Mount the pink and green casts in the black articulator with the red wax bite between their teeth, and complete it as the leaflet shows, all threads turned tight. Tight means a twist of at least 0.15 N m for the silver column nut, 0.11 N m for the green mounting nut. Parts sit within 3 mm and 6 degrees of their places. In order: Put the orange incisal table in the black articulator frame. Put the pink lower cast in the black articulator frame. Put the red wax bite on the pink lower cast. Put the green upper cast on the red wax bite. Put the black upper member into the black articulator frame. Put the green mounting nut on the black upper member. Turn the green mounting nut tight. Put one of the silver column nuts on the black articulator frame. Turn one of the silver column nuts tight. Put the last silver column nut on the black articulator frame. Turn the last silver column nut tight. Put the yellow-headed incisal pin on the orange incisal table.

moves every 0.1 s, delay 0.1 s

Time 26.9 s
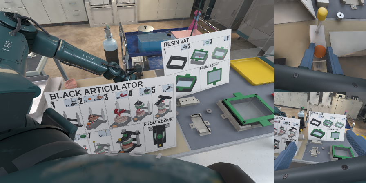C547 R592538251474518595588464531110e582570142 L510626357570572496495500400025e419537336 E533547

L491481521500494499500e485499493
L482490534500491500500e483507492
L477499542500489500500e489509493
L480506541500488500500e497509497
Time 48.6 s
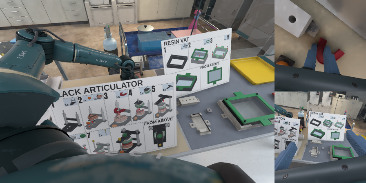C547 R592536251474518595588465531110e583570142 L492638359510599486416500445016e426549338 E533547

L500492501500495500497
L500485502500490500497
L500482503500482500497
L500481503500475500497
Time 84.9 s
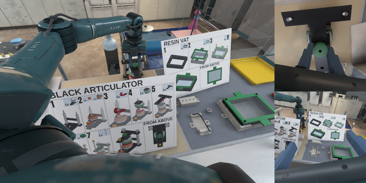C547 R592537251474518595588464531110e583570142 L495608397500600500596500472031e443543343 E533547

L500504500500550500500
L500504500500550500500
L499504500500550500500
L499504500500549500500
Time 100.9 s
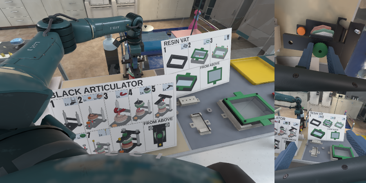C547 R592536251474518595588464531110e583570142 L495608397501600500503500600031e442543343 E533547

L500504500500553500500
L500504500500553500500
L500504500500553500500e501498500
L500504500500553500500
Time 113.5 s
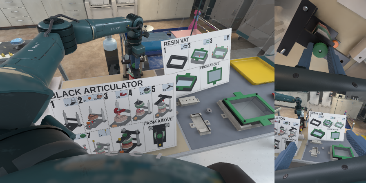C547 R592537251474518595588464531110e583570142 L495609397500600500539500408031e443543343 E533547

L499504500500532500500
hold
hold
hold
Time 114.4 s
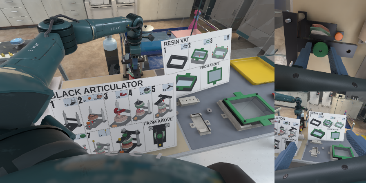C547 R592537251474518595588465531110e583570142 L495609396501600500512499401038e443544343 E533547

L500500500500497500500
L500500500500479501500
L500500500500459501500
L500500500500450500500
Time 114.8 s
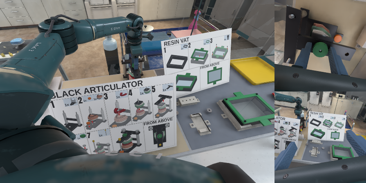C547 R592537251474518595588464531110e583570142 L495608396500600500542500409038e443544343 E533547

L500500500500448500500
L499500500500448500500e500497501
L500500500500448500500
L500500500500448500500
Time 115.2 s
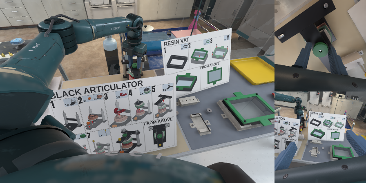C547 R592537251474518595588464531110e583570142 L495609396501600500593499464038e443543343 E533547

L500501500500448501500
L500500500500448501500
L500500500500448500500
L499500500500448500500
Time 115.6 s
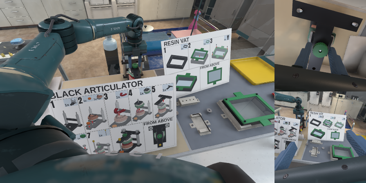C547 R592537251474518595588465531110e583570142 L495609396500600500592500540038e443543343 E533547

L499500500500448500500
L500500500500449500500
L500500500500449500500
L500500500499448500500e502497501
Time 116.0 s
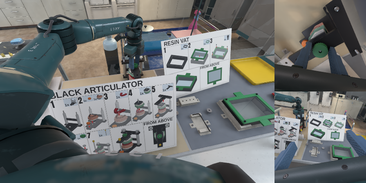C547 R592537251474518595588465531110e583570142 L495609396500600500538499592038e442544343 E533547

L500500500499448500500
L501500500500448500500
L500500499500452501500
L500500500500469500500
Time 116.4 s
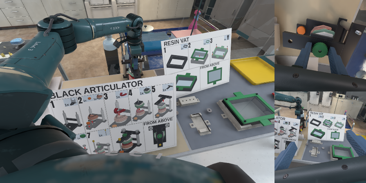C547 R592537251474518595588465531110e583570142 L495609396500600500465500593038e443543343 E533547

L500500500
hold
L500500500500500500488
hold
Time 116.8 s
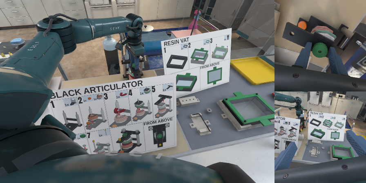C547 R592537251474518595588464531110e583570142 L495609396500600500455500589033e442543343 E533547

hold
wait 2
L500502500500500500495
L500503500500504500500
L500504500500522500500
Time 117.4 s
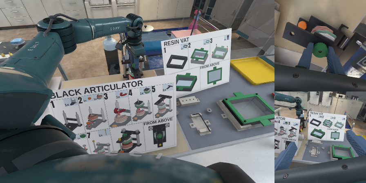C547 R592537251474518595588464531110e583570142 L495609396500600500457500590031e443543343 E533547

L500504500500541500500
L500504500500550500500
L500504500500552500500
L500504500500553500500
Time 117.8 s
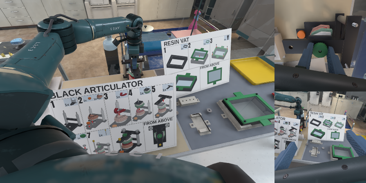C547 R592537251474518595588464531110e583570142 L495609397501600500522500598031e443543343 E533547

L500504500500553500500
L500504500500553500500
L500504500500553500500
L500504500500553500500
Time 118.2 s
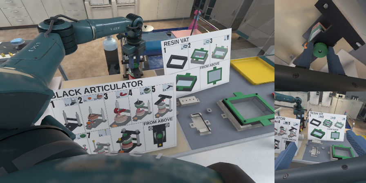C547 R592537251474518595588464531110e583570142 L495609397501600500584500554031e443544343 E533547

L500504500500553500500
L500504499500553500500e500498500
L500504499500553500500
L500504499500553500500
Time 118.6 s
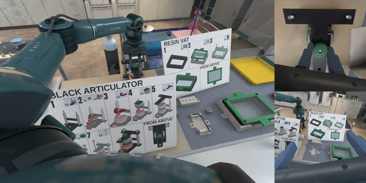C547 R592537251474518595588464531110e583570142 L495609397500600500598500479031e443543343 E533547

L499504499500553500500
L499504499500553500500
L499504499500553500500
L499504500500552500500
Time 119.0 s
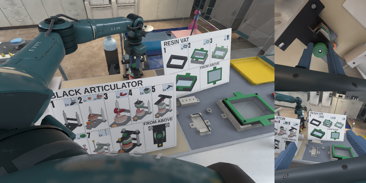C547 R592537251474518595588464531110e583570142 L495609397500600500555500417031e443543343 E533547

L499504500500549500500
L499504500500531500500
L499504500500512500500
hold
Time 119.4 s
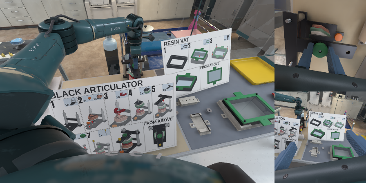C547 R592537251474518595588464531110e583570142 L496609397500600500512500401031e443544343 E533547

hold
L499502500
L499501500499500500510
L499500500499500500507
hold
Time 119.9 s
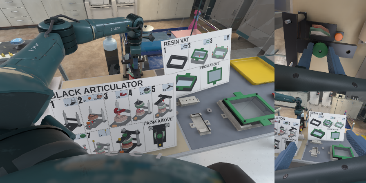C547 R592537251474518595588465531110e583570142 L495609396500600500512500401039e443544343 E533547

hold
L500500500500497500500
L499500500500479500500
L499500500500460501500
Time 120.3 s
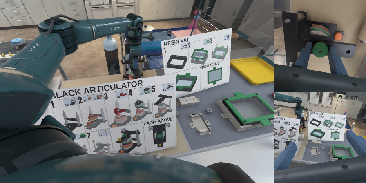C547 R592537251474518595588464531110e583570142 L495609396500600500517499401038e443544343 E533547

L500500500500451501500
L501500500500449500500
L500500500500449500500e499497500
L499500500500449500500
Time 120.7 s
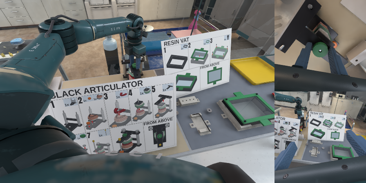C547 R592537251474518595588465531110e583570142 L495609396500600500578500437038e443543343 E533547

L500500500500449500500
L500500500500449501500
L500501500500449501500
L500500500500449500500
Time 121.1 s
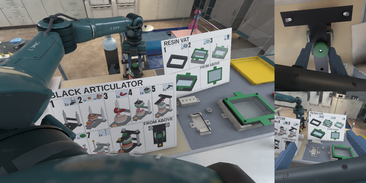C547 R592536251474518595588464531110e583570142 L495608396500600500600500508038e443543343 E533547

L499500500500449500500
L499500500500449500500
L500501500500448500500
L501500500500449500500
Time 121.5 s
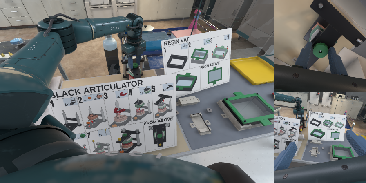C547 R592536251474518595588464531110e583570142 L495608396500600500566500575038e443543343 E533547

L500500500499449500500
L500500500499452500500e501497500
L500500499500470500500
L500499500500489500500
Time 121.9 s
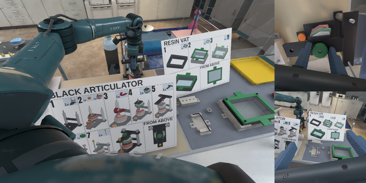C547 R592536251474518595588464531110e583570142 L495608396500600500502500600038e443543343 E533547

hold
L500500500500500500488
hold
L500500500
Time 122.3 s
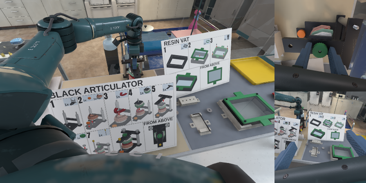C547 R592536251474518595588465531110e583570142 L495608396500600500497500600031e443543343 E533547

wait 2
L500502500
L500503500500504500500
L500504500500520500500
L500504500500537500500
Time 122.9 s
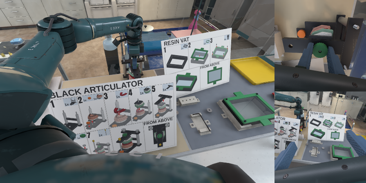C547 R592536251474518595588464531110e583570142 L495608396500600500503500600030e443543343 E533547

L500504500500545500500
L500504500500547500500
L500504500500547500500
L500504500500548499500
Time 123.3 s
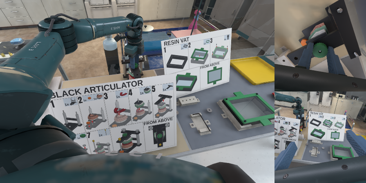C547 R592536251474518595588464531110e583570142 L495608397500600500563500578030e443543343 E533547

L500504500500548499500
L500504500500547499500
L500504499500547500500
L500504499500544500500
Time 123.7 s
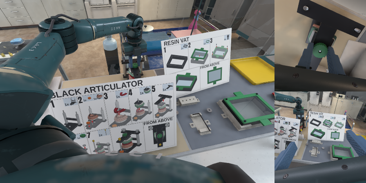C547 R592536251474518595588464531110e583570142 L495608397500600500598500519030e443543343 E533547

L500504499500529499500
hold
hold
hold
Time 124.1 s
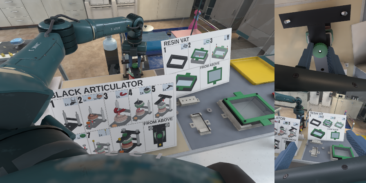C547 R592536251474518595588464531110e583570142 L495608397500600501599500486030e443544343 E533547

L499504500499510500504
L499504500499520500500
L499504499499524500500
L499504499499524500500
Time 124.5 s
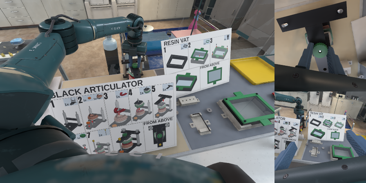C547 R592536251474518595588464531110e583570142 L495608397500600500595500468030e443544344 E533547

L499504499499524499500
L499504499499524499500
L499504500499524500500e501498500
L499504500500522500500
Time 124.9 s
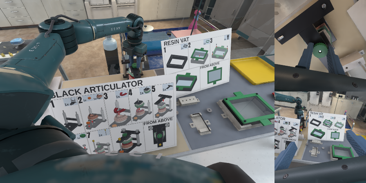C547 R592536251474518595588464531110e583570142 L495609397500600500578500437030e443543343 E533547

L499504500500515500500
hold
hold
L500501501500500500500
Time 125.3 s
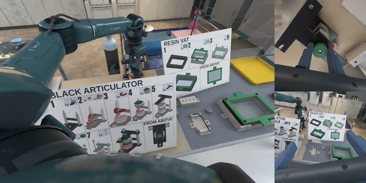C547 R592537251474518595588465531110e583570142 L496609397500600500567500426030e443543343 E533547

hold
hold
hold
L500500500
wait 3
L500500500500500500513
hold
hold
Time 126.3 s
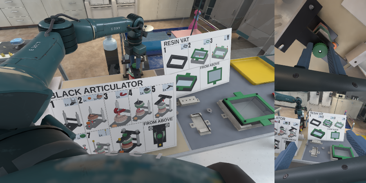C547 R592537251474518595588464531110e583570142 L496609396500600500567500426042e443543343 E533547

hold
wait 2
L499501500500501500500
hold
hold
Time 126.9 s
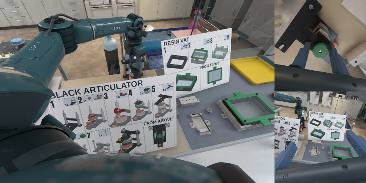C547 R592537251474518595588464531110e583570142 L495609396500600500566500425043e443543343 E533547

hold
Re502506504
R501500500e505515511
Re507521516
Re507522519
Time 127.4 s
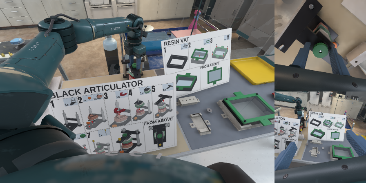C547 R592536251474518595588464531110e585575146 L495609396500600500566500425043e443543343 E533547

Re507522520
Re507522521
Re507521523
Re507520524
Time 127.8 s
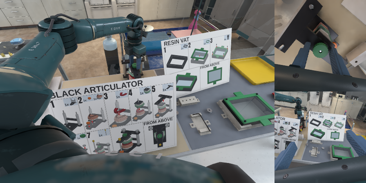C547 R592536251474518595588464531110e587584155 L495609396500600500566500425043e443543343 E533547

Re506519526
R499500499e507518527
Re506515524
R500500500
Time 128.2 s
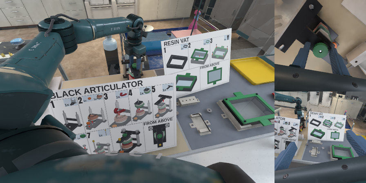C547 R592536251475518595588464530110e590592166 L495609396500600500566500425043e443543343 E533547

hold
hold
R501508508499499500460 L499488500
R502515518497499501460 L500477500500500499500
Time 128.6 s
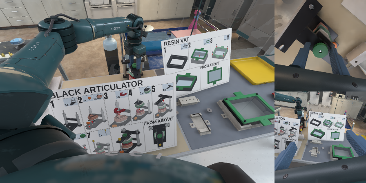C547 R592537251474518595588464531110e590593167 L495608396500600500566500425043e443542343 E533547

R503521526495498501460 L501470501504500494500
R503526531494498500460 L502468502509500490500
R501531536494498500460 L502468503511500487500
R499533539493497500465 L502469502512500486500
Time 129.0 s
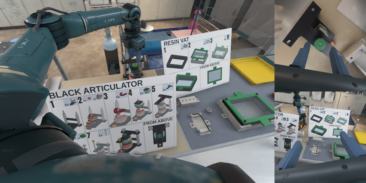C547 R593547263471525592587467536075e594590167 L496595397510599509566500425043e433538341 E533547

R496534540492497500500 L501470502513499486500
R493534539492498500500 L500471501512499486500
R490534539493498500500e523488517 L498472500512500485500
R488534539493497500500e522492525 L496472498512500485500
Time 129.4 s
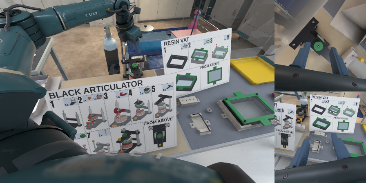C547 R590561280467535588586472543045e603584171 L496582398530591527567500426043e418537336 E533547

R485534538492497500500e518498532 L492473495512500486500
R483533536492497500500e512506538 L488475493512500487500
R480533535492497500500e504514542 L484482490510500488500
R478533535492497500500 L485490490508500490500
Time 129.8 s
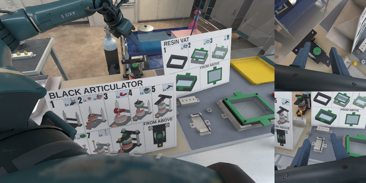C547 R583576296463545581583477551045e609586187 L492571395548577543567500426043e404537326 E533547

R476533535492497500500 L491495494
R475534533492497500500 L497499498
R475534532492497500500 L500501500500500500500
R474533531493497500500 L500501500
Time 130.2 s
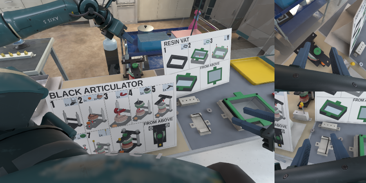C547 R573590311459554574581484557045e605593205 L489569393552571547567500426043e400537322 E533547

R473533530493497500500
R472534529492497501500
R472534529493498501500
R473535528493498500500
